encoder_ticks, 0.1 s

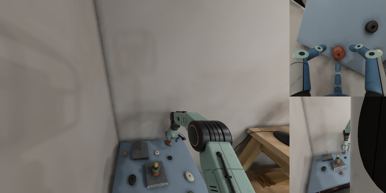R joints 1 49 67 1 55 -99, 618 -11 852, 2 1 -100, -14 99 0, 68, tips 0 -42 147, 36 21 147, -36 21 147. Torso joints 256. Base. Camera 66 210 1535, 90 0 -44, 0 -100 0
2061,2605,2805,2055,2671,919,68,0,-42,147,36,21,147,-36,21,147,256,0,0,2048

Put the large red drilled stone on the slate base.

2054,2618,2777,2055,2687,829,68,0,-42,147,36,22,147,-36,22,147,256,0,0,2048
